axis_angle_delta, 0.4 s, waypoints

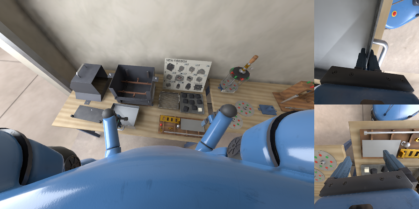R 308 -396 176, 0 0 -100, 0 100 0, 94. L 375 290 60, -3 0 -100, -98 20 3, 11. Base. Camera 96 -3 905, 48 -3 -88, -6 -100 0

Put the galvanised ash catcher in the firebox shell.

right position: -0.1 -0.1 0.0; rotation: 0.36 -0.93 -0.01 0.1
left position: -0.9 -2.5 1.6; rotation: 0.02 -0.95 -0.33 1.8; gripper: 0.0
base: 0.0 0.0 0.0
